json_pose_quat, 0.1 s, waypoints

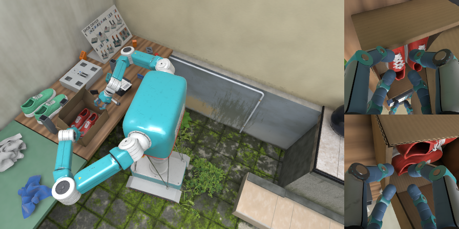R 413 -38 140, 49 29 -82, 63 54 56, 30, tips 0 -23 122, 20 0 123, 0 20 123, -20 0 123. L 460 193 137, 33 -45 -83, 86 50 7, 29, tips 0 22 123, 21 0 123, 0 -21 123, -21 0 123. Base. Camera -215 656 1314, 11 -54 -83, -96 -27 5
{"right": {"position": [0.413, -0.038, 0.140], "rotation": [0.167, 0.411, 0.862, 0.246], "gripper": 0.030, "thumb": [0.000, -0.023, 0.122], "index": [0.020, 0.000, 0.123], "middle": [0.000, 0.020, 0.123], "ring": [-0.020, 0.000, 0.123]}, "left": {"position": [0.460, 0.193, 0.137], "rotation": [0.268, 0.488, 0.823, -0.114], "gripper": 0.029, "thumb": [0.000, 0.022, 0.123], "index": [0.021, 0.000, 0.123], "middle": [0.000, -0.021, 0.123], "ring": [-0.021, 0.000, 0.123]}, "base": [0.000, 0.000, 0.000]}

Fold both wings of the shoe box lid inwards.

{"right": {"position": [0.414, -0.039, 0.141], "rotation": [0.165, 0.413, 0.861, 0.245], "gripper": 0.032, "thumb": [0.000, -0.023, 0.123], "index": [0.022, 0.000, 0.123], "middle": [0.000, 0.022, 0.123], "ring": [-0.022, 0.000, 0.123]}, "left": {"position": [0.460, 0.194, 0.137], "rotation": [0.267, 0.486, 0.824, -0.116], "gripper": 0.031, "index": [0.022, 0.000, 0.123], "middle": [0.000, -0.022, 0.123], "ring": [-0.023, 0.000, 0.123]}}
